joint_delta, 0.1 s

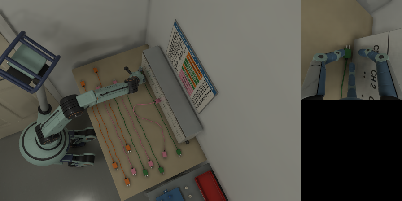R joints -26 17 79 37 45 -8, 565 383 54, 24 67 -71, 94 4 35, 40, tips 0 -27 146, 24 14 147, -24 14 147. Torso joints 5. Base. Camera 496 -347 1478, 9 35 -93, 100 -4 8

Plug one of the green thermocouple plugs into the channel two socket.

R498503499499498501498t500502500i498499500m502499500
